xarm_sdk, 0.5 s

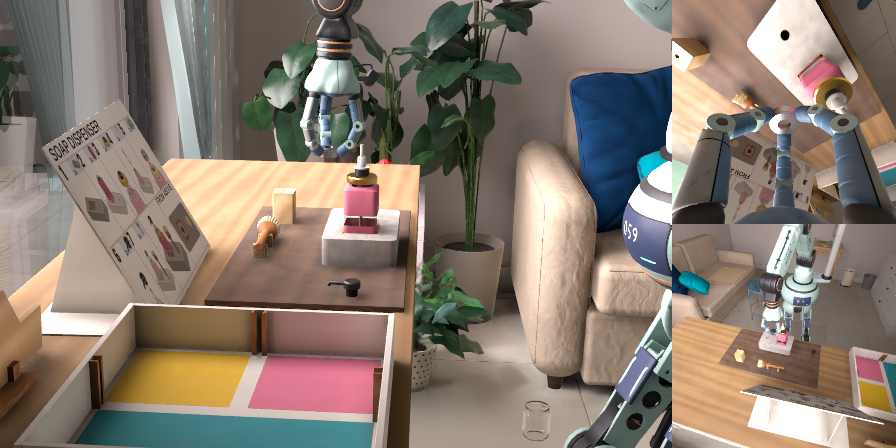R 540 -229 191, 6 3 -100, 0 100 3, 28, tips 0 -22 146, 19 11 146, -19 11 146. Base. Camera 874 1455 537, -19 -94 -27, -98 20 1
arm.set_servo_cartesian([539.6, -229.5, 191.0, 178.3, 3.3, 179.8])
arm.set_gripper_position(167)
arm.move_thumb(0.0, -21.7, 146.1)
arm.move_index(19.1, 11.4, 146.3)
arm.move_middle(-19.0, 11.0, 146.5)
base.move(0.0, 0.0, 0.0)

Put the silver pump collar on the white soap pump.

arm.set_servo_cartesian([493.5, -180.5, 233.0, 177.4, 3.4, 206.4])
arm.set_gripper_position(80)
arm.move_thumb(0.0, -13.3, 142.6)
arm.move_index(8.1, 5.1, 141.2)
arm.move_middle(-8.1, 3.7, 141.4)
base.move(-0.1, 0.1, 0.0)
